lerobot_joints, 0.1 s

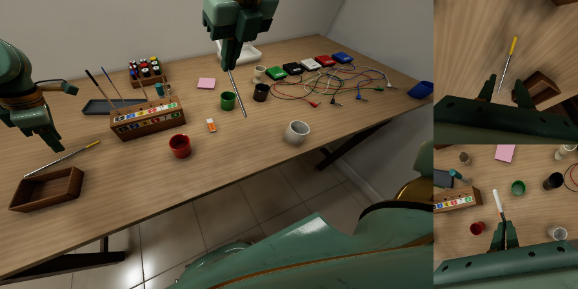R joints 143 43 -100 111 140 -107 99, 515 -176 1028, 26 1 -96, 3 -100 -1, 6. L joints 110 40 -91 82 134 -132 19, 597 298 866, -9 25 -96, -94 -33 1, 40. Torso joints 170. Base. Camera 214 -27 1190, 53 -21 -82, -37 -93 0
{"right_j1.pos": 143.4, "right_j2.pos": 42.9, "right_j3.pos": -99.7, "right_j4.pos": 111.4, "right_j5.pos": 140.4, "right_j6.pos": -107.1, "right_j7.pos": 99.5, "right_grip.pos": 5, "left_j1.pos": 110.4, "left_j2.pos": 39.6, "left_j3.pos": -91.5, "left_j4.pos": 82.0, "left_j5.pos": 133.9, "left_j6.pos": -132.4, "left_j7.pos": 18.9, "left_grip.pos": 37, "t1.pos": 170.4, "forward.pos": 0.0, "left.pos": 0.0, "turn_left.pos": 0.0}

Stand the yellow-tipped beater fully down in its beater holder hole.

{"right_j1.pos": 143.4, "right_j2.pos": 42.9, "right_j3.pos": -99.7, "right_j4.pos": 111.3, "right_j5.pos": 140.5, "right_j6.pos": -107.1, "right_j7.pos": 99.5, "right_grip.pos": 0, "left_j1.pos": 107.1, "left_j2.pos": 38.8, "left_j3.pos": -90.3, "left_j4.pos": 81.1, "left_j5.pos": 129.8, "left_j6.pos": -130.1, "left_j7.pos": 16.6, "left_grip.pos": 30, "t1.pos": 170.4, "forward.pos": -0.1, "left.pos": 0.2, "turn_left.pos": 0.0}
